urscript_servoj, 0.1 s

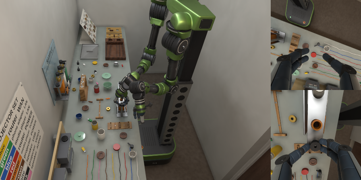R joints -59 10 90 -28 -77 -129, 370 165 151, -6 -2 -100, -99 -14 6, 23, tips 0 -23 143, 12 17 145, -12 17 145. L joints 31 -14 136 -40 -105 -123, 284 424 276, 0 0 -100, -25 97 0, 36, tips 0 27 145, 12 -26 147, -12 -26 147. Torso joints 829. Base. Camera 465 1187 1288, -13 -71 -69, -99 12 7
servoj([-1.0212, 0.1711, 1.5690, -0.4964, -1.3367, -2.2487]) # right
rq_move(208) # right
set_thumb([0.000, -0.023, 0.143]) # right
set_index([0.012, 0.017, 0.145]) # right
set_middle([-0.012, 0.017, 0.145]) # right
servoj([0.5433, -0.2374, 2.3732, -0.6922, -1.8290, -2.1488]) # left
rq_move(183) # left
set_thumb([0.000, 0.027, 0.145]) # left
set_index([0.012, -0.026, 0.147]) # left
set_middle([-0.012, -0.026, 0.147]) # left
set_torso([0.829])
set_base([0.000, 0.000, 0.0000])

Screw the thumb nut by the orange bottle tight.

servoj([-0.9587, 0.1120, 1.6436, -0.1696, -1.1186, -2.8733]) # right
rq_move(210) # right
set_thumb([0.000, -0.022, 0.144]) # right
set_index([0.012, 0.014, 0.145]) # right
set_middle([-0.012, 0.013, 0.145]) # right
set_middle([-0.012, -0.026, 0.146]) # left
set_base([0.000, 0.000, 0.0001])
